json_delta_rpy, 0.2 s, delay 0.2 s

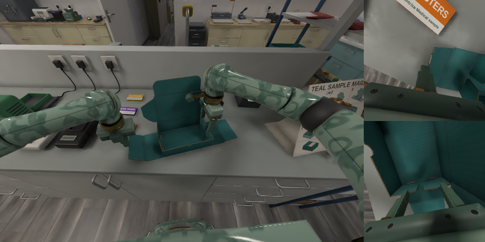R 494 -142 79, -1 3 -100, 98 17 0, 73. L 429 200 51, 1 2 -100, 18 -98 -2, 0. Base. Head -5 49. Camera 152 -5 484, 66 -6 -75, -8 -100 0

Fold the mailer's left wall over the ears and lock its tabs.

{"right": {"grip": 0.67}, "left": {"position": {"x": 3.6, "y": -13.8, "z": -2.1}, "rotation": {"roll": -1.6, "pitch": -0.5, "yaw": 0.0}}, "base": {"forward": 0.0, "left": -0.1, "turn_left": -0.1}}
